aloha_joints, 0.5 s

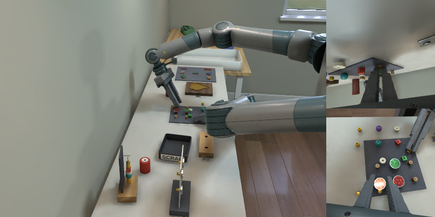R joints 91 37 -116 51 -60 98 -156, 632 -412 40, -49 12 -87, 24 97 1, 28. L joints 74 -13 -111 99 11 -82 101, 535 -300 24, 75 -42 -51, 48 88 0, 8. Torso joints 702. Base. Camera 557 960 722, 9 -88 -46, -99 -11 1
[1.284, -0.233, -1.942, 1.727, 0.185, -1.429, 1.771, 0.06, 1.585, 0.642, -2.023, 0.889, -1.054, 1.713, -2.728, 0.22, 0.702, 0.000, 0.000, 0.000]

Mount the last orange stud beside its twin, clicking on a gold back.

[1.353, -0.223, -1.878, 1.793, 0.269, -1.471, 1.737, 0.00, 1.650, 0.687, -2.016, 0.989, -1.057, 1.726, -2.670, 0.00, 0.702, 0.000, 0.000, 0.000]
